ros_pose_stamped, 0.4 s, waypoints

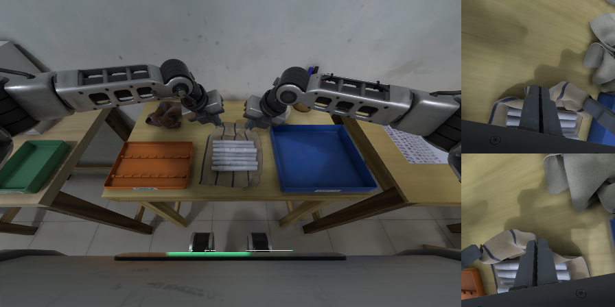R 483 -64 58, 30 34 -89, -1 -93 -36, 2. L 493 45 67, 30 -34 -89, 0 -93 36, 2. Base. Head 0 56. Camera 111 0 442, 56 0 -83, 0 -100 0
right_pose: {position: {x: 0.4833, y: -0.0644, z: 0.0581}, orientation: {x: -0.972, y: 0.033, z: -0.151, w: 0.180}}
right_gripper: {position: 0.0022}
left_pose: {position: {x: 0.4928, y: 0.0454, z: 0.0673}, orientation: {x: 0.973, y: 0.027, z: 0.147, w: 0.179}}
left_gripper: {position: 0.0016}
base: {forward: 0.0000, left: 0.0000, turn_left: 0.000}
head: {pan: -0.001, tilt: 0.980}

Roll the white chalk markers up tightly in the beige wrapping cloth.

right_pose: {position: {x: 0.4961, y: -0.0643, z: 0.0434}, orientation: {x: -0.979, y: 0.018, z: -0.092, w: 0.182}}
right_gripper: {position: 0.0046}
left_pose: {position: {x: 0.5100, y: 0.0456, z: 0.0512}, orientation: {x: 0.980, y: 0.013, z: 0.086, w: 0.180}}
left_gripper: {position: 0.0033}
head: {pan: -0.003, tilt: 0.978}
